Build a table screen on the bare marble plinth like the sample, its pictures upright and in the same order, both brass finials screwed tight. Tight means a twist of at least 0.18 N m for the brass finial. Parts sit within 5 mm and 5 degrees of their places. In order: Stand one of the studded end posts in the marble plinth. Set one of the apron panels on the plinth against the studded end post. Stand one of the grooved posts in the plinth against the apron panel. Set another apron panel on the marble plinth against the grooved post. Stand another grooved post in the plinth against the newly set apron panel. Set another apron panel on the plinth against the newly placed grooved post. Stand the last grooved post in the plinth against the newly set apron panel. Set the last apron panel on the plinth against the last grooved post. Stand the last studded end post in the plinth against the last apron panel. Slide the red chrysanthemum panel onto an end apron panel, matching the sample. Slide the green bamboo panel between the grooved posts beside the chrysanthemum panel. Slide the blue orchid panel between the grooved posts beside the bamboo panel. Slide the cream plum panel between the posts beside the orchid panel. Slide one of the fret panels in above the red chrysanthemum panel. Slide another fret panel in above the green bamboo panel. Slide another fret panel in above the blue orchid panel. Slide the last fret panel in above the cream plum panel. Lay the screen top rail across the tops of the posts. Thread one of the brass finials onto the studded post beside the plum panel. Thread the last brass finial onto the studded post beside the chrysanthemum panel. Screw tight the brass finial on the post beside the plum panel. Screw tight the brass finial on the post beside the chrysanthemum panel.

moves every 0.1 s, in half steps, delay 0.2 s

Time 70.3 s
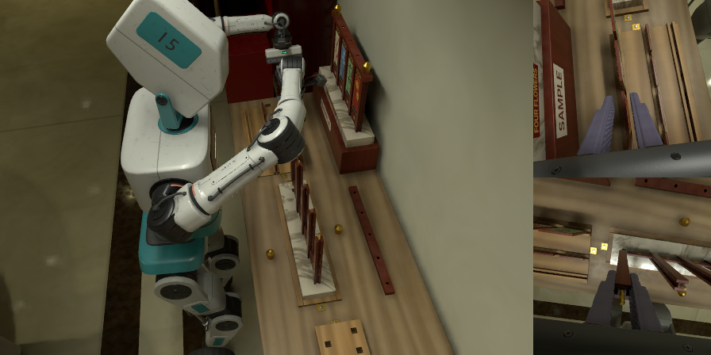C549 R509748499500600501514501401020e500674425 L507772584507590457401501485025e429709596

R499506494 L498524500
R501506494 L498540500
R500506498 L498548500
R500508500 L500540500
R500508500 L500528500
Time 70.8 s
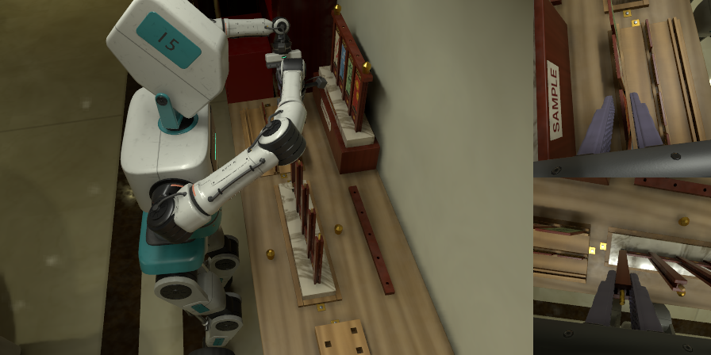C549 R509749498500600501514501401020e500674424 L507780583507590457401500486025e429709596

L500516500
hold
R500500500
hold
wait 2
R498510498
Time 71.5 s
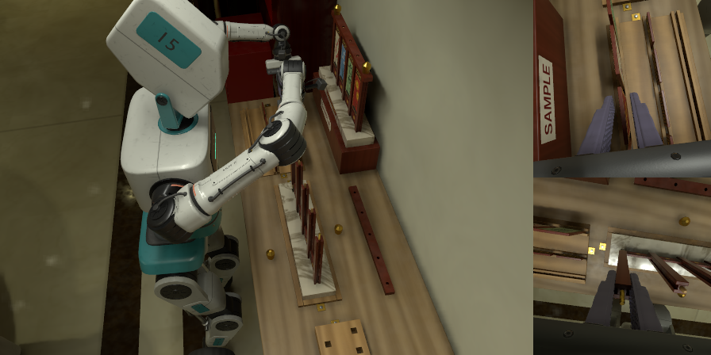C549 R509750498500600500514501401020e500675424 L507784583507590457401501485025e430710596

R499518496
R500518498
R500514498
R500512500
R500512500
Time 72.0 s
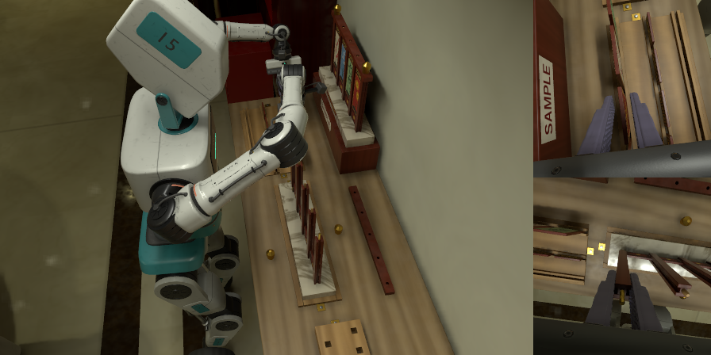C549 R509754498500600501514501401020e501676423 L507784583507590457401501485025e430710596

hold
hold
hold
R500510498
R500520498
R500524500
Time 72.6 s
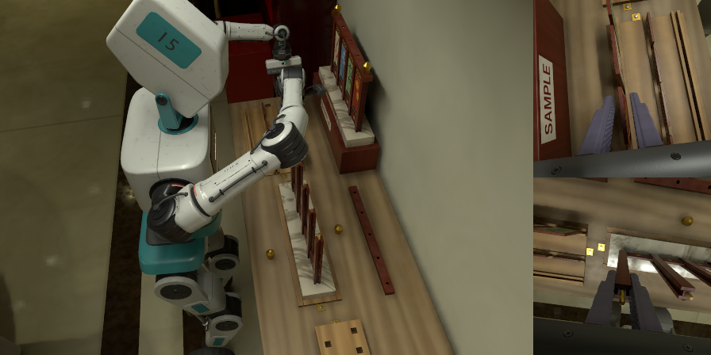C549 R509756498500600501514501401020e502677424 L507784583507590457401501485025e430710596

R500520500
R500516500
R500510500
hold
hold
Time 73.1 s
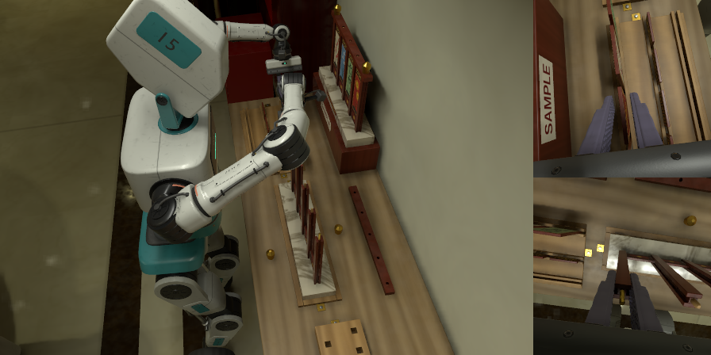C549 R509761498500600501514501401020e502679424 L507784583507590457401501485025e430710596

R500502500500500500520 L500500500500500502475
hold
hold
hold
hold
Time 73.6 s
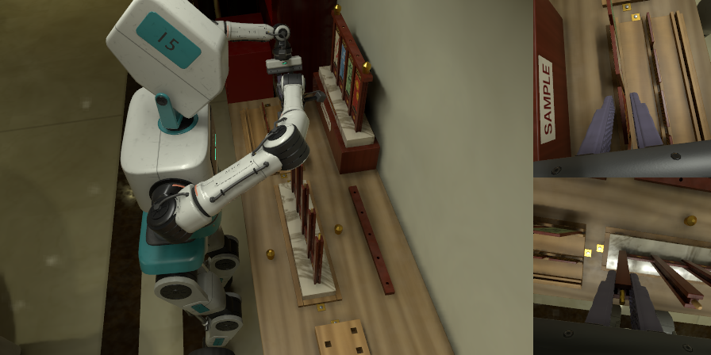C549 R509761498500600500514500401034e502679424 L507784583506590457401500485019e430710596

hold
R500496500 L500498500
R500486500 L500486500
R500472500 L500470500
R500446500 L500442500
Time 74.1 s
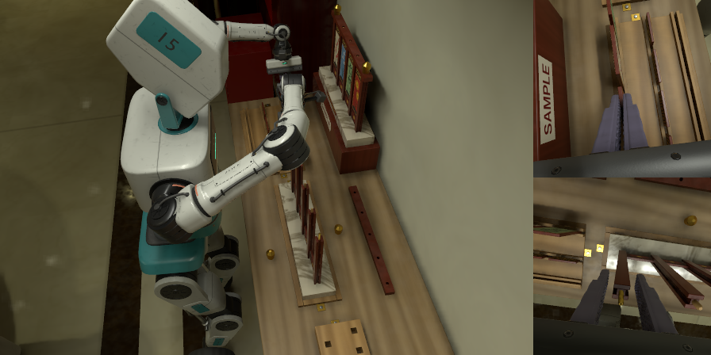C549 R509761498500600500514500401040e502679424 L507783583506590457401500485005e430710596

R500424498 L500416500
R502410486 L500398500
R503414470 L500392500
R509444439 L500388500500502500500
R512480409e507476410 L501388496e518478499
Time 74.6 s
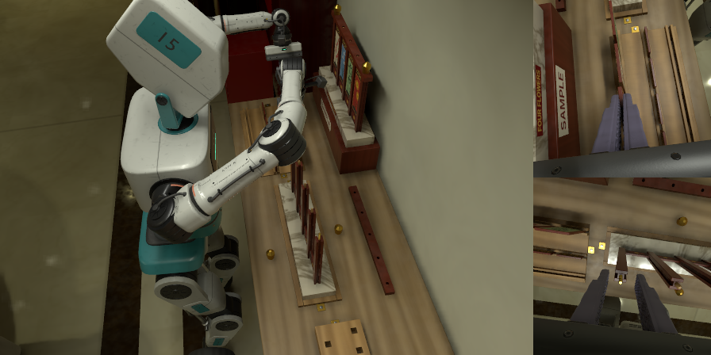C549 R509742496500600501514501401040e499670420 L507763584507590457401500485005e429708596

R516498393 L503394480e521476497
R516500393 L502402462e521474495
R514500395 L503424436
R514500393 L505440412
R514500393 L507450400
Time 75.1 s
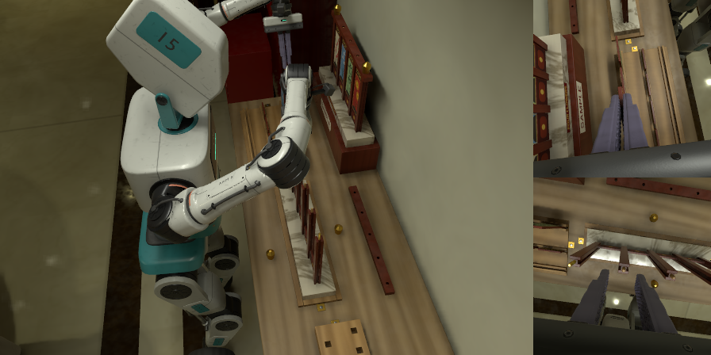C549 R512738471500600501514501401040e500667393 L507735578506590457401500486005e434702596

R514502393 L505454397
R516502393 L505454397
R516500395e469514409 L505454397
R514500395 L507454398
R514500393 L507454398
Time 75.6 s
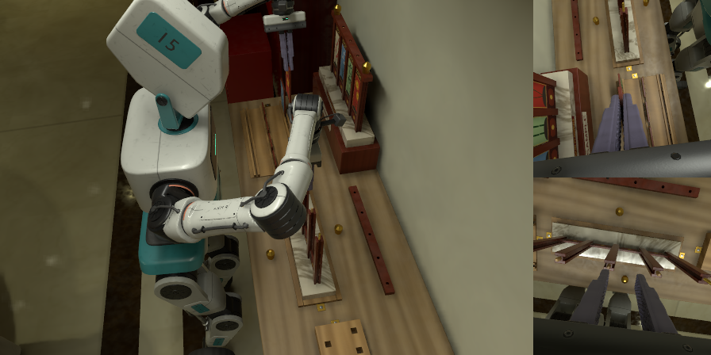C549 R516738441500600501514501401040e494671366 L508721551506590458401500486005e441696594

R514500393 L505454397e542458479
R514500395 L505454397
R516500395 L505458397
R514500395 L508468396
R516500393e448530446 L512480393e550458460
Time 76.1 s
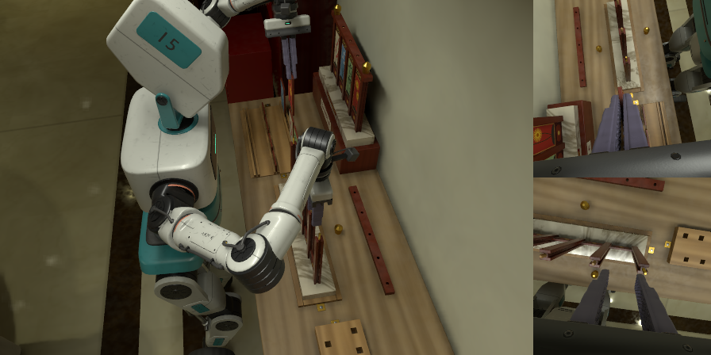C549 R520738412500600501514501401040e482680344 L509709523506590458401500486005e454685587

R516500393 L513490391e548458456
R516498395 L513496391
R514500395 L515500391
R514500393 L515502389
R514500395 L515500389e548466433
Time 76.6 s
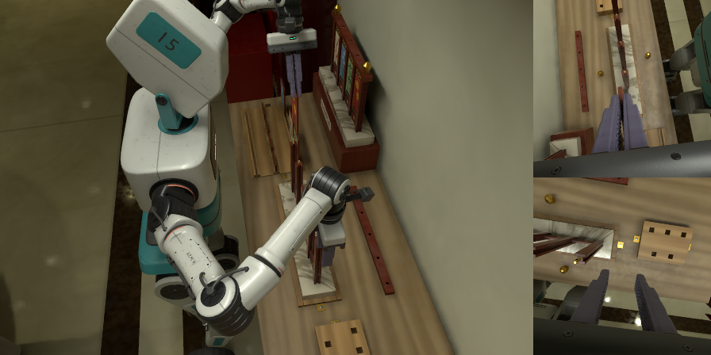C549 R524738383500600501514501401040e469689332 L512705493506590458401500486005e468675574

R515500403 L513500389e545466429
R513500415 L513500391e543472424
R509500439 L515502391e541476418
R506500463 L517502391e537478413
R503500482 L515502391e532480408
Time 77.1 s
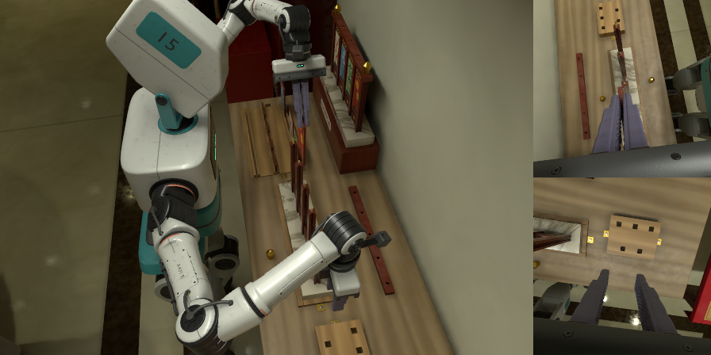C549 R527738358500600501514501401040e462695327 L515705463506590457401500486005e480666553

L515502391
L515500389
L514502393
L512512407
L511520427
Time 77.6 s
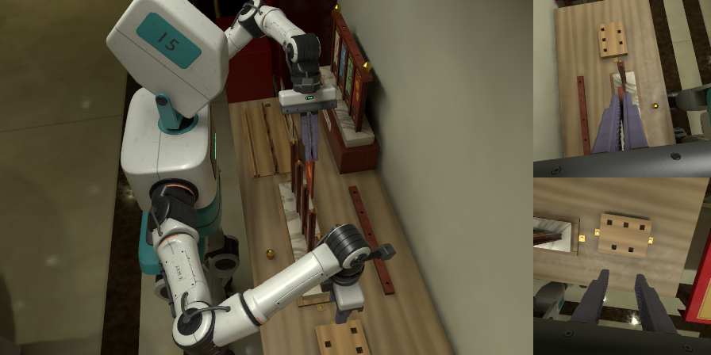C549 R527738354500600500514500401040e462695327 L519706432506590458401500486005e488663526

L508522451
L505518470
L502510488
hold
hold
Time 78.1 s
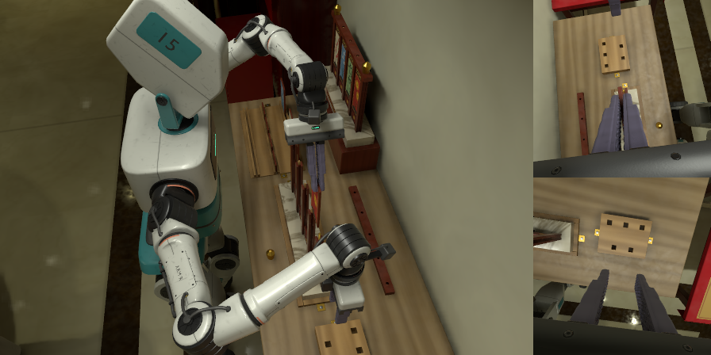C549 R527738354500600500514500401040e462695327 L521711417506590457401500486005e489665514

L501508494
L502516486
L502522488
L501520496
L500516502
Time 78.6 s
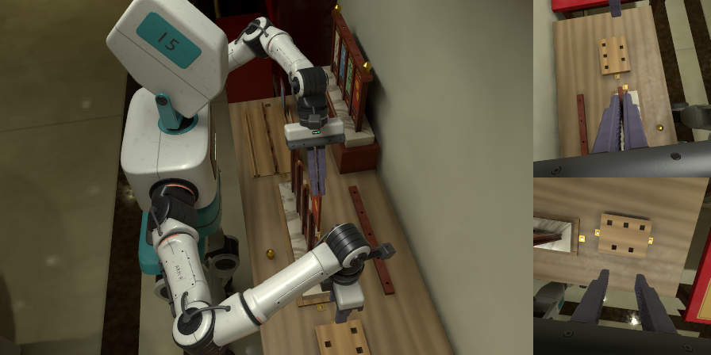C549 R527738354500600500514500401040e462695327 L521713415506590457401500486005e490667513

L500510502
L500508500
L500508500
hold
hold
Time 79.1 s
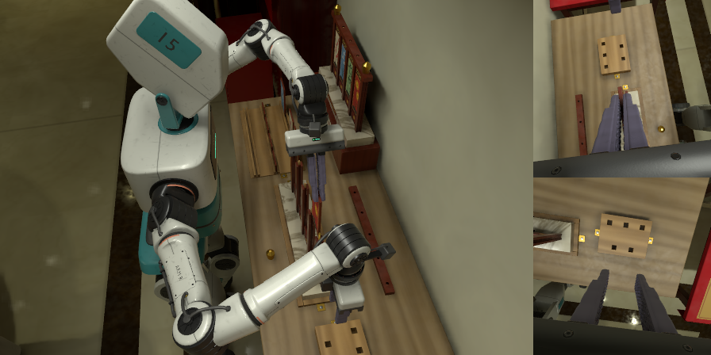C549 R527738354500600500514500401040e462695327 L521717415506590457401500486005e491668514

L500500500
hold
L500502500
L500510500
L500524500
L500548500
L500568500e511516508
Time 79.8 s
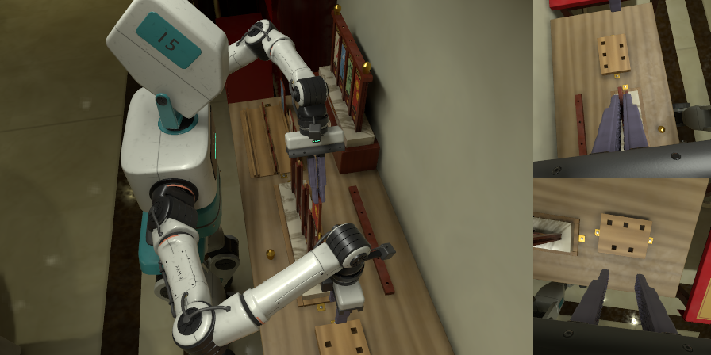C549 R527738354500600500514500401040e462695327 L521719415506590457401500486005e492669514

L500580500
L500582500
L500584500
L500584502
L500584502
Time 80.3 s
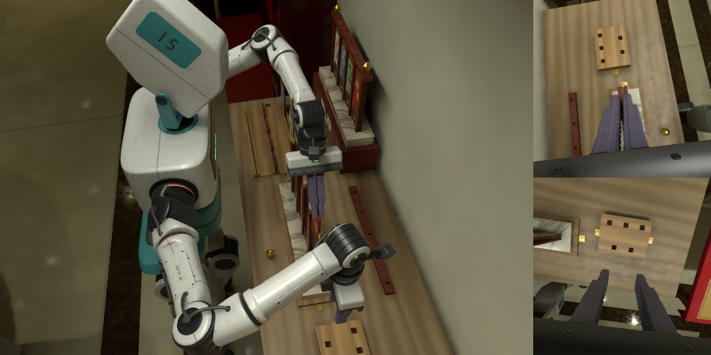C549 R527738354500600500514500401040e462695327 L521737415506590457401500486005e494674516

L500580500
L500568500
L500556500
L500538500
L498524500
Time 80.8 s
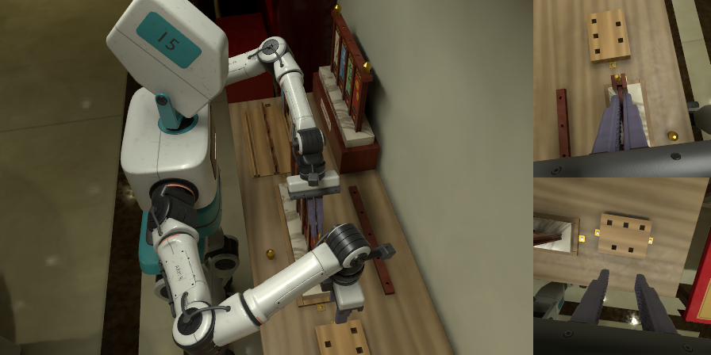C549 R527738354500600500514500401040e462695327 L521760415506590457401500486005e499684515

L500510500
hold
hold
L500502500500500500517
hold
hold
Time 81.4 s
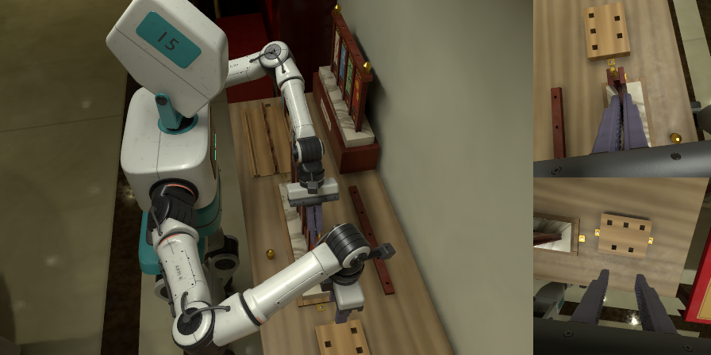C549 R527738354500600500514500401040e462695327 L521764415506590457401500486005e499685515

hold
hold
hold
L502492502
L502480502
L500456502
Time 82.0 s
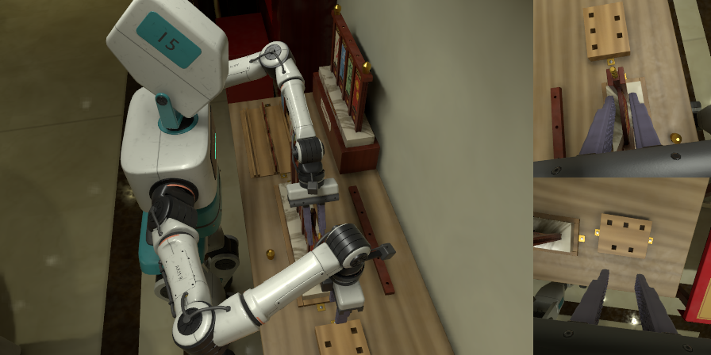C549 R527738354500600500514500401040e462695327 L521764415506590457401500486022e499685515

L500430502e485462504
L499408506e483456507
L498396510
L497412532
R500500500 L492448568
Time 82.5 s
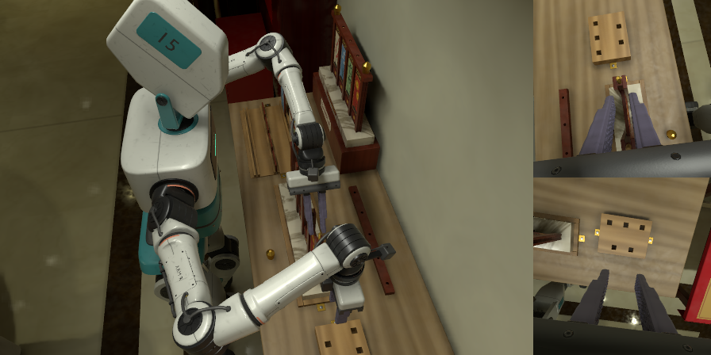C549 R527738354500600500514500401040e462695327 L521747416506590457401500486022e496676518

L490478596
L489494610
L489500612
L487504609e467506598
L487504609e459508594
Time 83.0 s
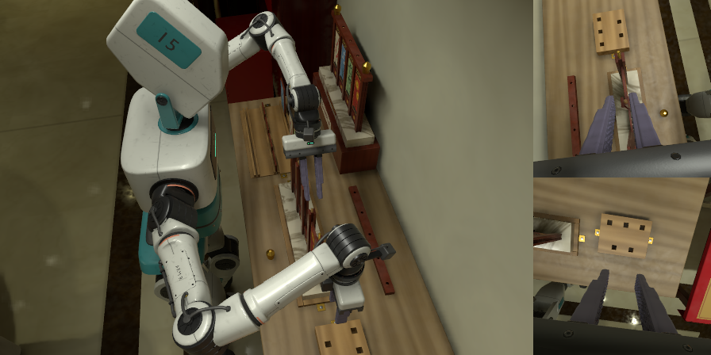C549 R527738354500600501514501401040e462695327 L519737438507590456401501486022e490674542

L489504612
L489504612
L489504610
L489504610
L489504612e435526570
